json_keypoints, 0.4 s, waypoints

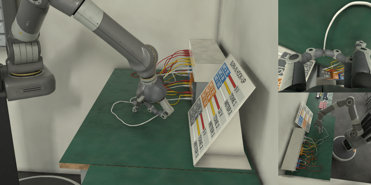R 487 -383 31, 36 19 -91, -33 94 7, 2, tips 0 -15 158, 30 104 173, 0 10 161, -30 103 173. Base. Camera -120 -1391 560, 43 83 -35, 89 -46 0
{"arm": {"points": [444.0, -405.9, 140.3, 490.5, -393.2, 29.9, 483.2, -372.5, 31.4], "thumb": [0.0, -15.3, 158.3], "index": [30.3, 104.5, 172.5], "middle": [0.0, 10.1, 160.7], "ring": [-30.3, 103.3, 172.6]}, "base": [0.0, 0.0, 0.000]}

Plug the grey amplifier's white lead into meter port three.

{"arm": {"points": [443.4, -404.7, 148.7, 489.5, -389.3, 38.6, 483.3, -370.4, 40.4], "thumb": [0.0, -6.4, 153.1], "index": [30.3, 108.5, 170.2], "middle": [0.0, -2.8, 153.4], "ring": [-30.3, 101.2, 173.5]}, "base": [0.1, 0.0, 0.000]}
